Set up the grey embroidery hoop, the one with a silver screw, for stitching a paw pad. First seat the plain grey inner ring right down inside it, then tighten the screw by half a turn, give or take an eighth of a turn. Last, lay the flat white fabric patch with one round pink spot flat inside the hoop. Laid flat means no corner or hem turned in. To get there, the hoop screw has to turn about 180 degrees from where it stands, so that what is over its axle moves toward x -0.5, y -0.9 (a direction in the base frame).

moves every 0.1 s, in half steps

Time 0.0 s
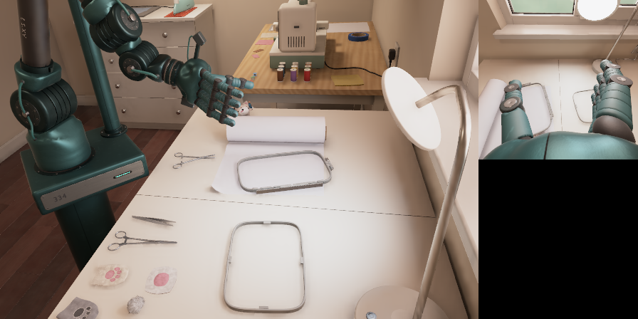C532 R495584455592532476476496403126t500424645i535574647m512574647r488574647l465574647

hold
R505506495504502503500t500503500i500496500m500496500r500496500l500496500
R515516484507504505500t500507500i500493500m500493500r500493500l500493500
R530532469516508511500t500510500i500490500m500490500r500490500l500490500
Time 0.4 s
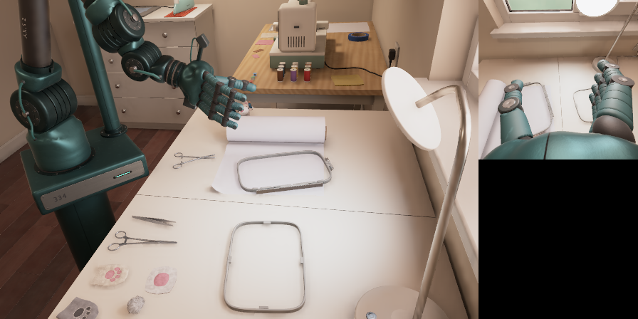C532 R497586453591535476475499403121t500429645i535568647m512568647r488568647l465568647

R543548455525512519500t500503501i500500501m500500501r500500501l500500501
R554562439532518524500t500512503i500497501m500497501r500497501l500497501
R558572425537522529500t500499499i500498499m500498499r500498499l500498499
R556582417543528532500t500501499i500498499m500498499r500498499l500498499
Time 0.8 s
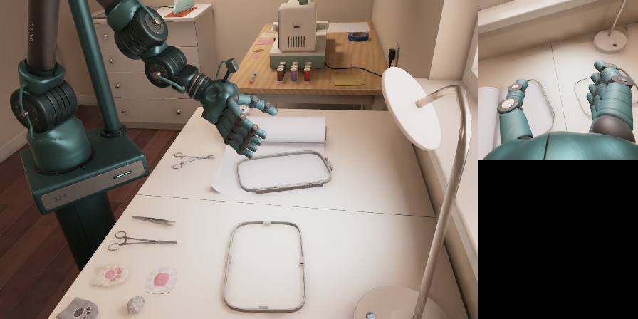C532 R508599440580555476461516409111t500435646i535564647m512564647r488564647l465564647

R547584409545534535500t500499498i500498499m500498499r500498499l500498499
R537584411543538534500t500504500i500499500m500499500r500499500l500499500
R527582407541542534500t500515502i500494501m500494501r500494501l500494501
R514580411540544536500t500500499i500500499m500500499r500500499l500500499
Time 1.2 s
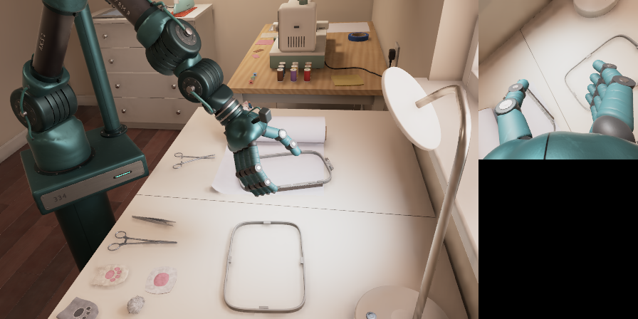C532 R514617422557579478434528430103t500440646i535561647m512561647r488561647l465561647

R504576413538546535500t500504500i500498500m500498500r500498500l500498500
R495570418536548535500t500494498i500502499m500502499r500502499l500502499
R487564425532550534500
R482556432529548532500
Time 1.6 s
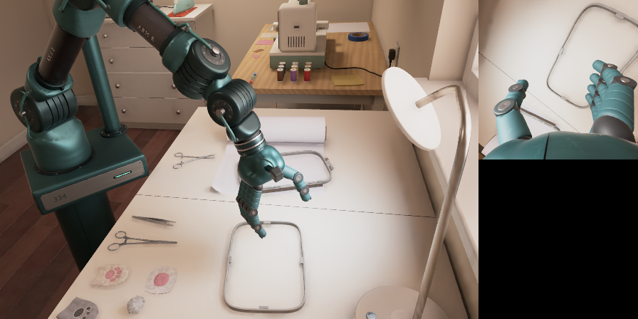C532 R513631406530594485410523464108t500436645i535562646m512562646r488562646l465562646

R479544445523542529500t500498499i500501500m500501500r500501500l500501500
R474540451521542528500
R470538454523546531500
R469534458519542528500
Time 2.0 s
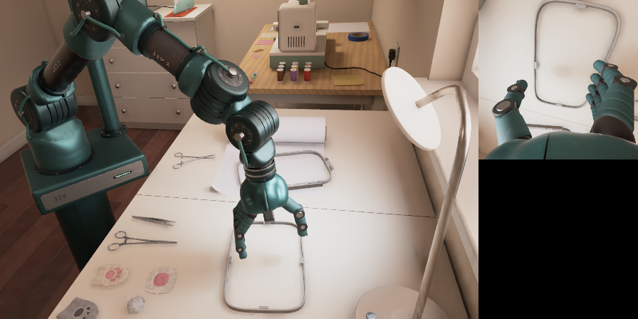C532 R507639396507600495400507496109t500435644i535563646m512563646r488563646l465563646

R474524467514534521500
R485514481508520514500
R494506491
R498502498502502502500
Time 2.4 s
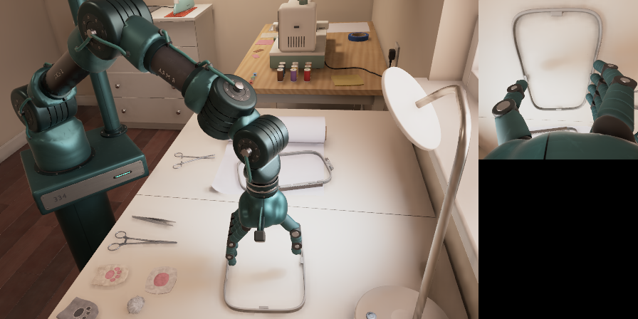C532 R504641393498600500400498509110t500435644i535563646m512563646r488563646l465563646

hold
hold
R500512500
R500526500
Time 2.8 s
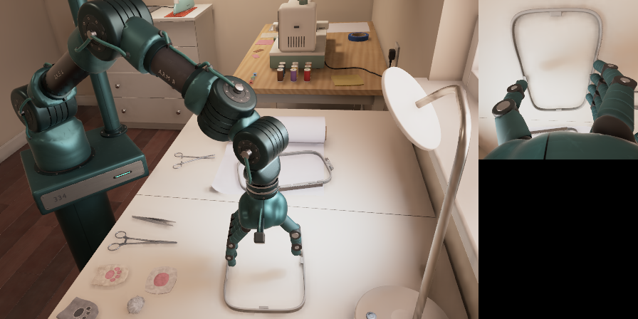C532 R504643393498600500400498509110t500435644i535563646m512563646r488563646l465563646

R498542500
R498546500
R498542500
R500532498
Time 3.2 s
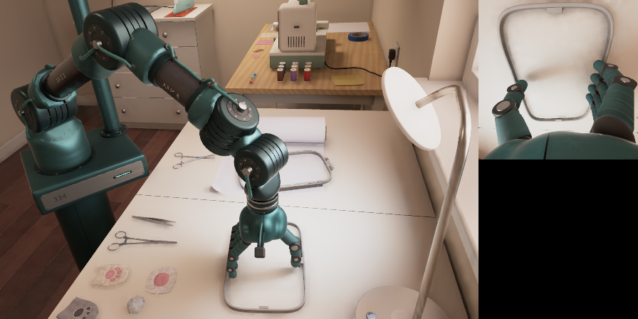C532 R503651393498600500400498509110t500435644i535563646m512563646r488563646l465563646

R500524500
R500518500
R500508500
hold
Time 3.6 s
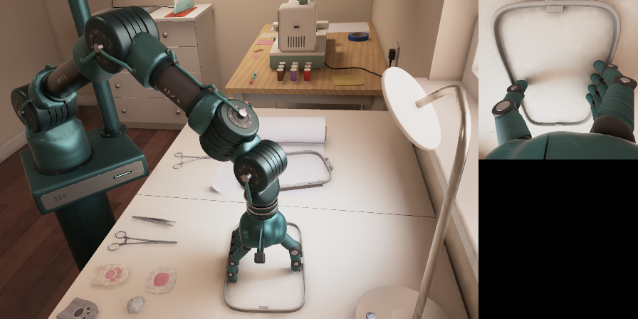C532 R503654393499600500400499509110t500435644i535563646m512563646r488563646l465563646

hold
R500502500t500497500i500503500m500503500r500503500l500503500
R500498500t500494500i500506500m500506500r500506500l500506500
Rt500488500i500506501m500506501r500506501l500506501
Rt500488499i500508500m500508500r500508500l500508500
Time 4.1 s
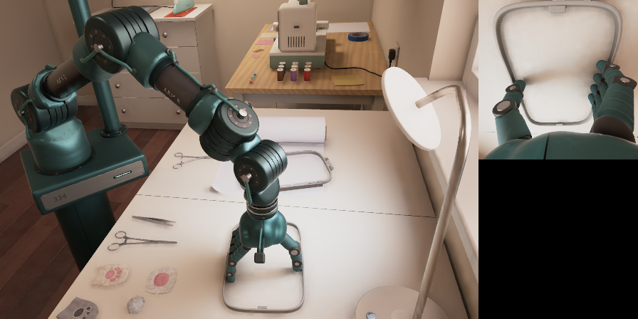C532 R503653393499600500400499509119t500431645i535568647m512568647r488567647l465568647

Rr500508499
Rr500510498
Ri500505499m500504499r500511497l500504499
Rm500505499r500512496l500504499
Ri500505498r500514495l500504499
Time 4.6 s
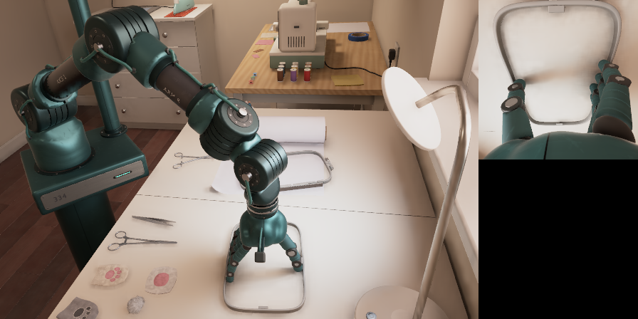C532 R504653393499600500400499509120t500431647i535572648m512572648r488567649l465572647

Ri500506498m500505498r500514494l500504499
Rt500489496m500505498r500515494l500504499
Rt500488495i500506498r500516493l500504498
Rt500487494i500506497m500505497r500517492l500504498
Rt500485493r500518492l500504498
R498500502t500484492i500506497m500505497r500519491l500504498
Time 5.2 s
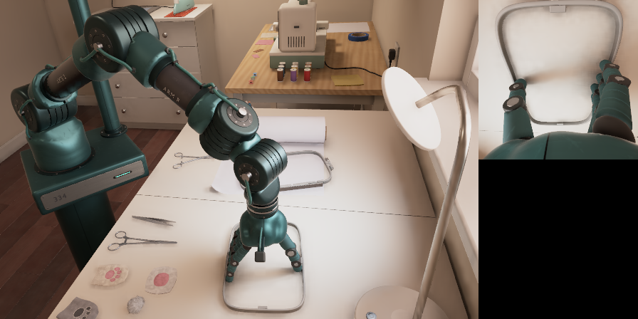C532 R504653393499600500400499509121t500432648i535573647m512573647r488569649l465574647

R498488502t500483492r500520491
R501470508500496502500t500481491i500506497m500505498r500520490
R509450530500486500500r500520490
R514444555500474500500t500479490r500521490
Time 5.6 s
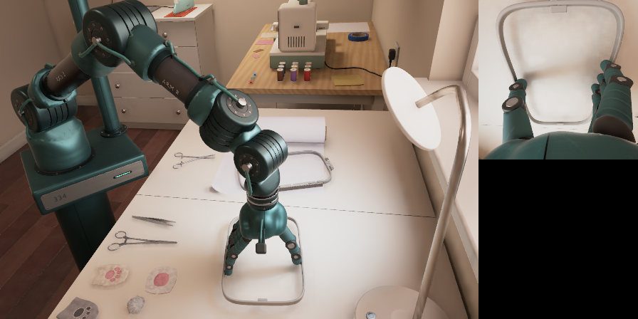C532 R504648395499600500400499505121t500433648i535574647m512574646r488570648l465575646

R516450568500466500500t500478489r500522489
R516466568500462502500t500477489r500523489
R515484564500460502500t500476488m500504499r500523488
R517494564502458500500t500475487r500524487l500502499
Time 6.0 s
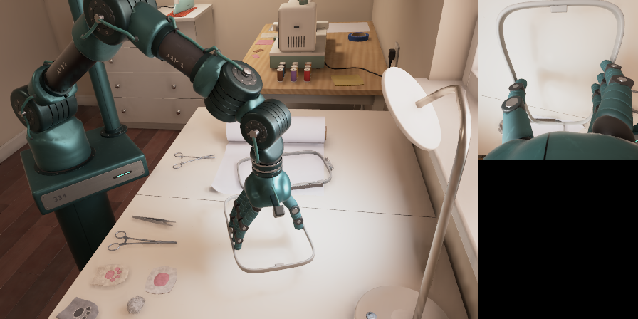C532 R507640408499600499402498480121t500433648i535574646m512574646r488570649l465575646

R516502568502454500500t500474487
R517502572500450500500t500474487r500525486
R519504575500450500500t500473487i500506498r500527486
R519502575500448500500t500473486r500528485
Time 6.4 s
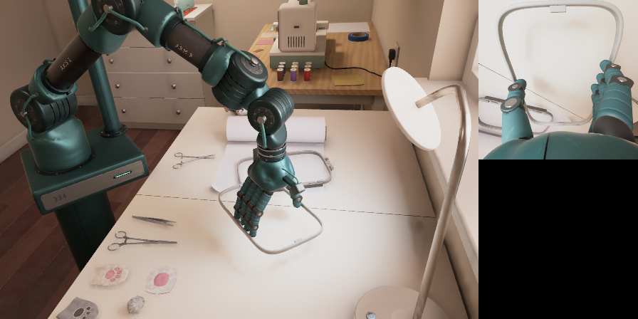C532 R511641423499600499414498449121t500432647i535573647m512573647r488569648l465574646

R519504575500448500500r500529485
R519504577500448500500t500472484i500507497r500530484
R517504574502450500500t500471484r500530483
R519502575502448500500t500470483m500505498r500531482
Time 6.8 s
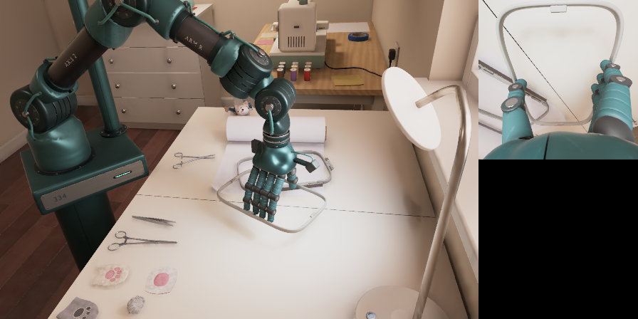C532 R514641438499600499438498422121t500433647i535574647m512574647r488569648l465574646

R519504575500448500500t500469483
R517504572500450500500r500533482
R516504568500454500500t500469482r500533481
R517504564500460500500t500468482i500508497m500506497r500534480l500503499
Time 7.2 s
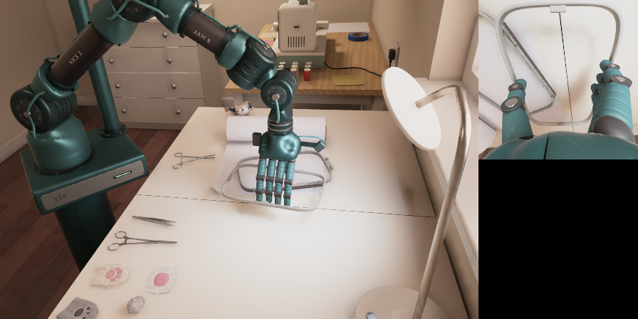C532 R518642452499600498469498405121t500433647i535573647m512573647r488569649l465574646

R518506568500462500500t500468481r500535479
R517508572502464500500t500467481i500508496r500536478
R517510574502466500500m500507497
R517512572500472500500r500537477
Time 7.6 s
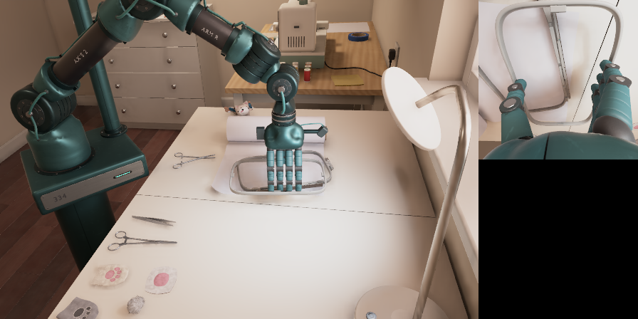C532 R521644464500600499491499400121t500433647i535573647m512573647r488569648l465574647

R518512570500478500500r500538476
R517512564500484500500t500466480i500509496r500539475
R513512553500488500500
R509510540500492498500r500540474
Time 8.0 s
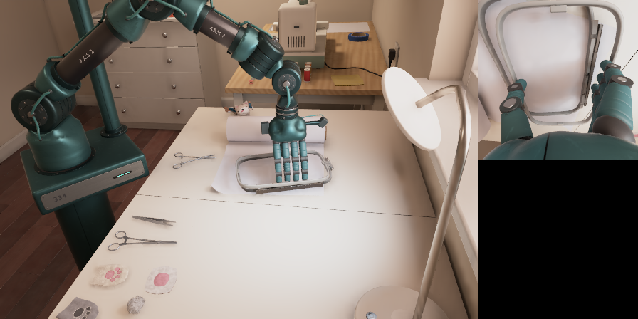C532 R525646479500600498507498400121t500433647i535574647m512574647r488570648l465574646

R506506523r500540473
R503502509500498500500r500541472
Rm500506497
hold
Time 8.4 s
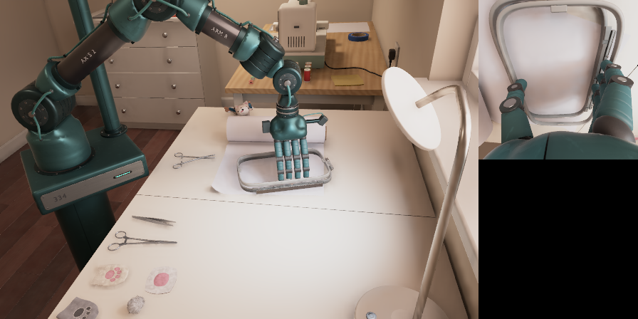C532 R526647482500600498509498400121t500433647i535574646m512574646r488570648l465575646

Rr500542471
R501500504498500498500
R505500515495500495500l500501500
R507504520493500495500i500507497m500505498
R507510516r500540471
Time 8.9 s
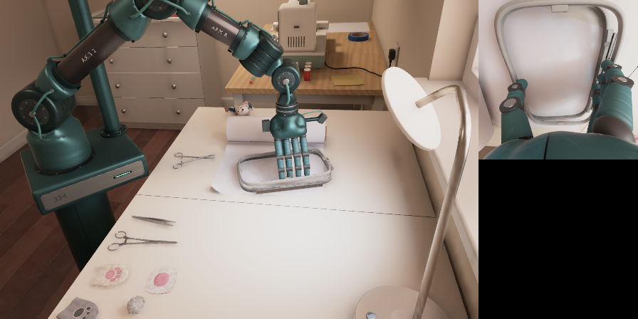C532 R526647484503600495509495401121t500434647i535575646m512575646r488571649l465575646

R503512509498500498500l500499500
R499510506m500504498r500539472
R497504506
R495502505i500506497
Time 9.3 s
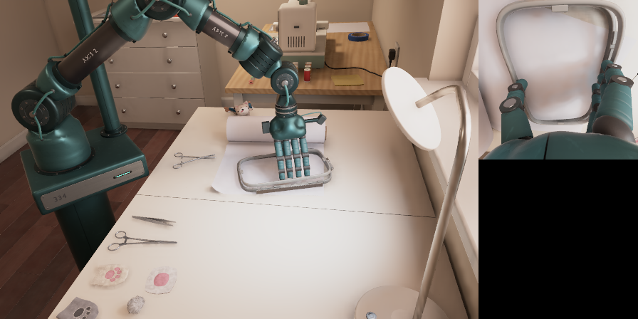C532 R527649486504600495509494401121t500434647i535575646m512575646r488571649l465574646

R495502505i500506498m500504499r500538473
R497506504502500502500m500503499r500537474
R500510500504500503500r500536475
R500512498506500503500r500534476
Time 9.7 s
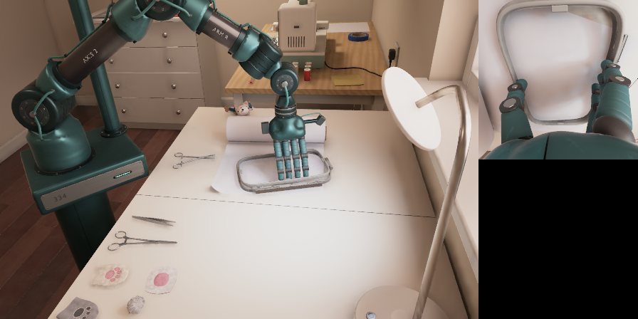C532 R526650486503600496509496401121t500434647i535575647m512575647r488571650l465574646

R500510498506500503500i500506497r500532478
R500510498505500505500r500531479
R500508498506500503500r500530479
R500506498t500466481r500528480
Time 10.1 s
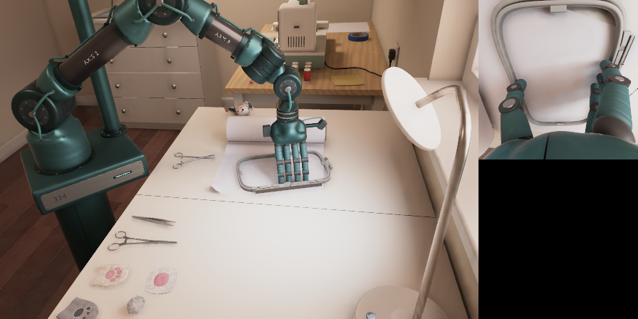C532 R526652486500600499509499400121t500432646i535573647m512573647r488569650l465574647

Rt500467481i500507496r500527481
Ri500508496r500526483
Rt500469482i500510495m500507497r500526485
Rt500470483m500508497r500528485l500503499
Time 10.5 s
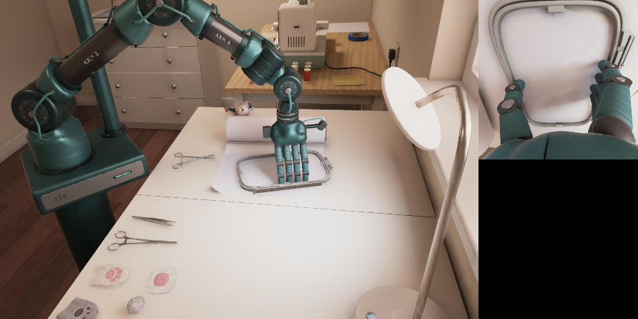C532 R526653486500600500509500400121t500430645i535571648m512571648r488566646l465571648

Rt500485494i500505497m500504498r500509494l500501499
Rt500498498i500499499m500499499r500498500l500497499
Rt500501498i500494499m500495498r500496501l500494499
Rt500506499i500496499m500492499r500496502l500491499
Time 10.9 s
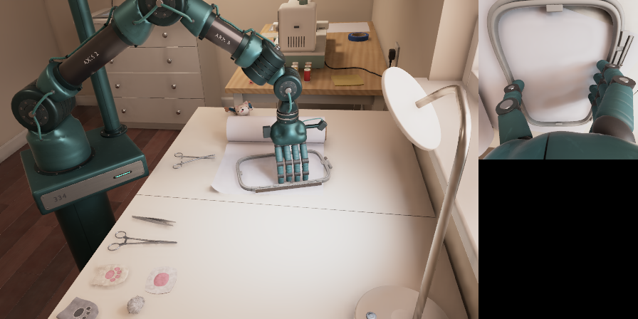C532 R526653486500600500509500400117t500430644i535566647m512567647r488564645l465566647

Rt500503500i500496500m500497500r500496502l500496500
Rt500504500i500495500m500496500l500496500
Ri500496500
Rt500503500
Rt500501500m500501500l500501500
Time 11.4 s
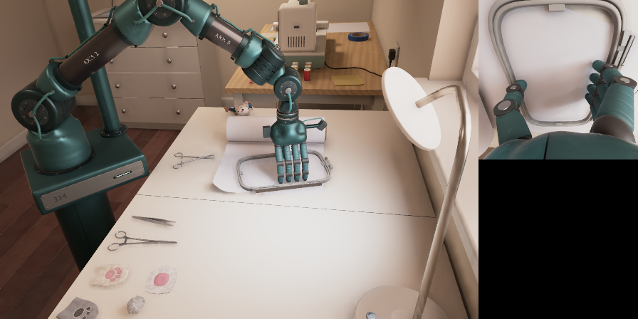C532 R526653486500600500509500400108t500435645i535561647m512561647r488561647l465561647

Rt500509502i500496501m500497501r500496501l500496501
Rt500501500i500499500m500499500r500500499l500499500
Rt500502500i500499500m500500499r500500499
Rt500508501i500498500m500498500r500498500l500498500
Rt500499499i500501500m500501500r500501500l500501500
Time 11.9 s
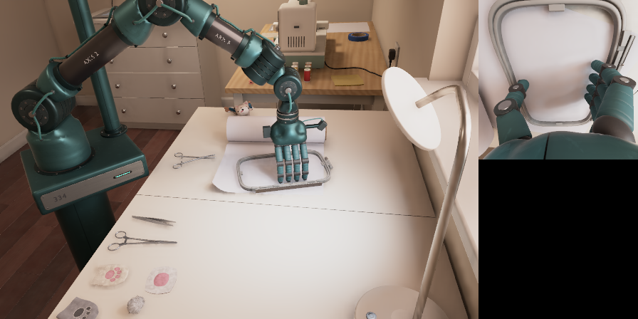C532 R526653486500600500509500400103t500439645i535559647m512560647r488560646l465560647

Ri500502500
hold
R500492500t500502499i500496500m500497500r500496500l500497500
R500478500t500506500i500492500m500493500r500492500l500493500
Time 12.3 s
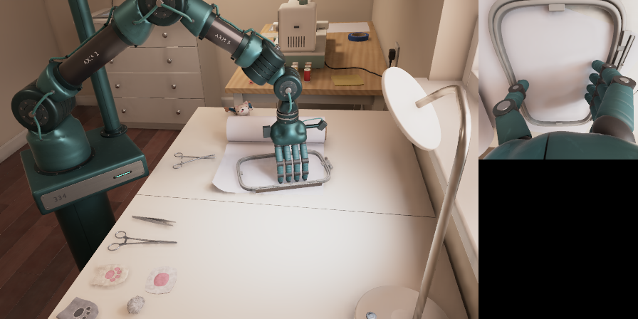C532 R526652486500600500509500400104t500438645i535560647m512560647r488560647l465560647

R502464502500504500500t500510500i500489500m500490500r500489500l500490500
R508458503500512500500t500510500i500489500m500489500r500489500l500489500
R513466504500524500500t500508500i500489500m500489500r500489500l500489500
R521482506500534500500t500506500i500489500m500489500r500489500l500489500
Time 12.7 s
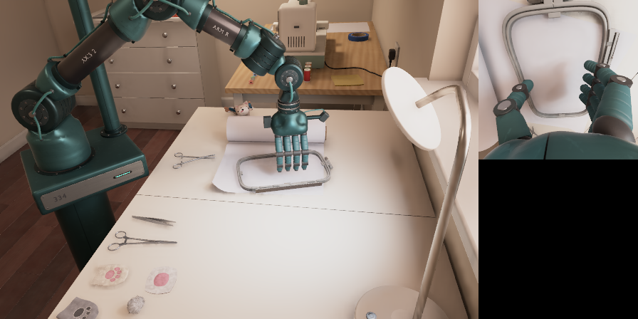C532 R527645486501600500501500400082t500447645i535547647m512548647r488547647l465547647

R527494509502546498500t500506500i500488500m500489500r500488500l500489500
R530500512502554498500t500508500i500490500m500489500r500490500l500489500
R532502512502560498500t500510500i500495500m500495500r500495500l500495500
R534504512502560498500t500510500i500496500m500495500r500497500l500495500
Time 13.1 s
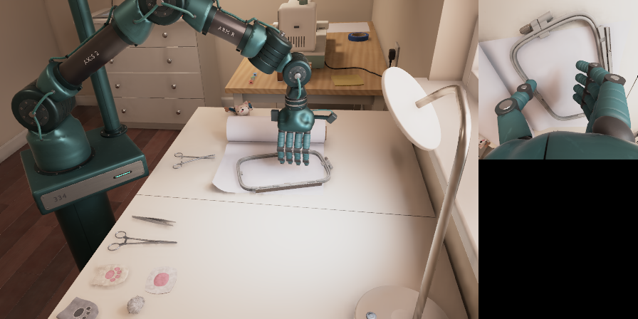C532 R533644489501600501466501406065t500453645i535535647m512536647r488535647l465536647

R537502511502560498500t500510500i500498500r500498500
R535502510502560498500t500501500i500499500m500499500r500499500l500499500
R534502512500560498500t500506499i500496499m500496499r500496499l500496499
R534502512500560498500t500501500i500499500m500499500r500499500l500499500
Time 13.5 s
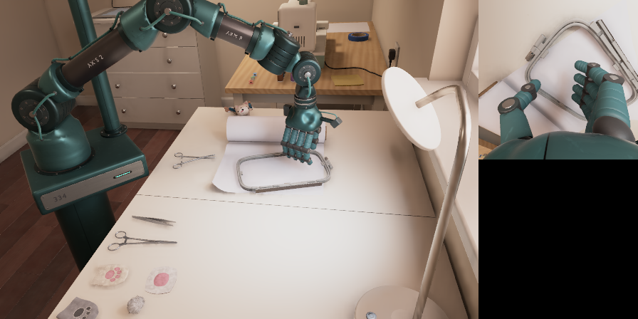C532 R540645491503600501431503428056t500459645i535533647m512534647r488533646l465533647

R534502512502560498500t500505500m500499500
R533500510503558496500t500505499i500499500m500498500r500499500l500499500
R532504512500552498500t500512498i500496499m500495499r500496499l500496499
R531506510500544498500t500502500i500501500m500501500r500501500l500501500
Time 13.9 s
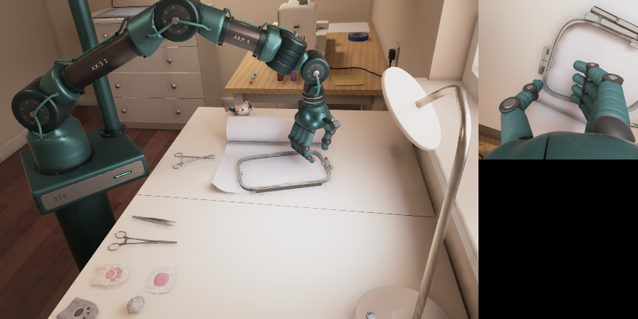C532 R547645493505600501408504461048t500465644i535531646m512531647r488531646l465531647

R529512507500534498500m500502500l500502500
R528516503500522498500
R522518502500510500500
hold
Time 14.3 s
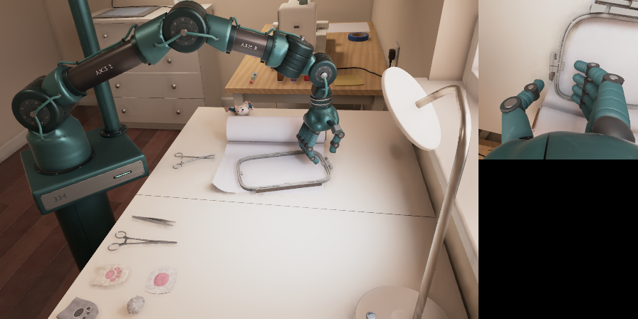C532 R552648494505600500403505477050t500465644i535533647m512533646r488533646l465533647

hold
hold
hold
Rt500508500i500492500m500492500r500491500l500491500
Ri500490500m500491500r500493502l500492501
